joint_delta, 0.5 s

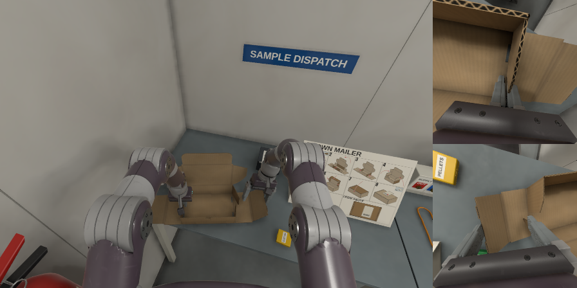R joints 1 72 -2 73 16 49 -18, 517 -147 73, -19 21 -96, -6 97 23, 94. L joints -2 55 34 69 -1 14 5, 513 173 17, 14 0 -99, -4 100 -1, 7. Torso joints 773. Base. Camera 22 3 873, 72 3 -69, 4 -100 0

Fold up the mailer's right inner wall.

R451403543619588347467499 L500515499490517499482499 T499 B500500500
